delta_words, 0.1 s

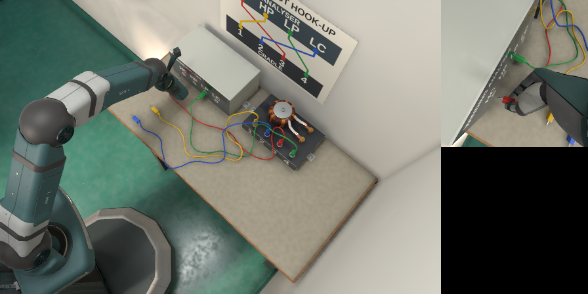R -170 1040 622, -22 69 69, 54 67 -50, 2, tips 15 35 124, 16 59 126, 6 44 66. Camera 1087, -1 94 35, 100 2 0

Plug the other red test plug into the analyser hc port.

R cw 1 close 2t502505498i501495498m500500501
